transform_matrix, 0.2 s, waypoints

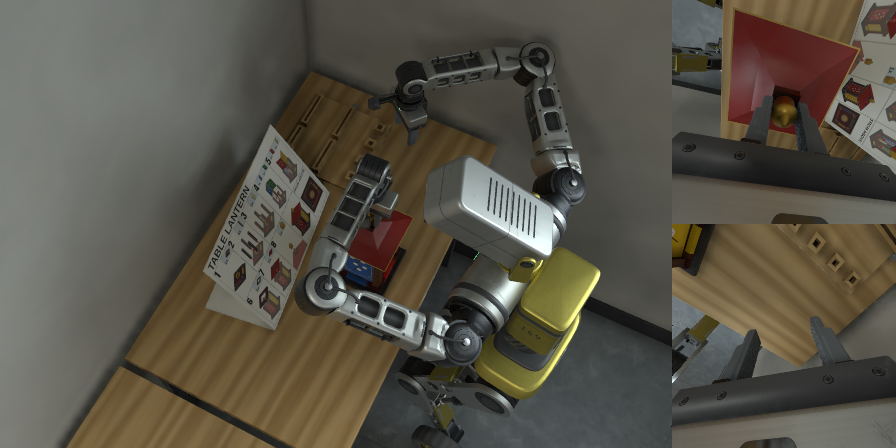R 451 -219 236, -1 0 -100, 86 -51 0, 60. L 376 45 254, 0 1 -100, 98 18 0, 28. Base. Camera -67 761 1856, 28 -36 -89, -81 -59 -1
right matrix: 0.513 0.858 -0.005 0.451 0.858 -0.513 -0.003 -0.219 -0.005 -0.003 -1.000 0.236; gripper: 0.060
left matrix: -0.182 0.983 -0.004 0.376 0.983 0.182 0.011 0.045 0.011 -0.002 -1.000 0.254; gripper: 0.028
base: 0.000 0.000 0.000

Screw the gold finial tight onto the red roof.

right matrix: 0.513 0.858 -0.006 0.450 0.858 -0.513 -0.001 -0.219 -0.004 -0.004 -1.000 0.236
left matrix: 0.700 0.714 0.004 0.376 0.714 -0.700 0.007 0.045 0.008 -0.002 -1.000 0.255; gripper: 0.023
